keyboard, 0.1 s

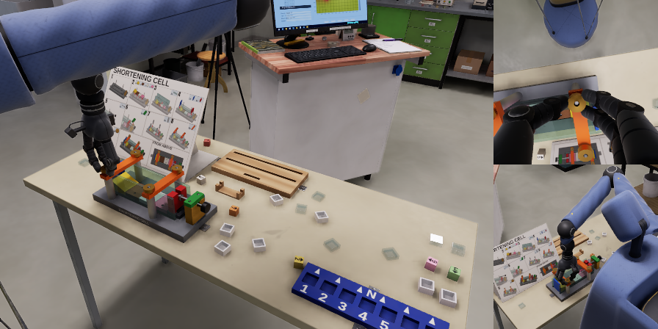R -401 592 920, -1 100 1, -72 -2 69, 19, tips 0 -23 176, 15 19 177, -15 20 177. Base. Camera 727, 1 53 85, 100 -2 0

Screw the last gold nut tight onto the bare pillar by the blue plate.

> a1 e10 x15
